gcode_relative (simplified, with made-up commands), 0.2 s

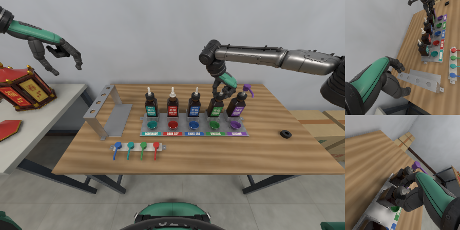R 571 -229 178, 0 1 -100, 5 -100 -1, 33, tips 15 24 124, 25 71 125, 6 72 125, -10 42 56, -22 41 51. L 521 369 334, 0 0 -100, -68 73 0, 52, tips 15 -13 124, 24 -80 125, 6 -80 125, -10 -40 66, -22 -39 60. Base. Head 0 41. Camera 128 0 518, 68 0 -73, 0 -100 0

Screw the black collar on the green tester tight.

T1 G91 G1 X-0.1 Y1.3 Z-0.4 A-0.5 B0.0 C-23.5 S17.8
T2 G91 G1 X0.0 Y0.0 Z0.0 A0.0 B0.0 C0.0 S52.3
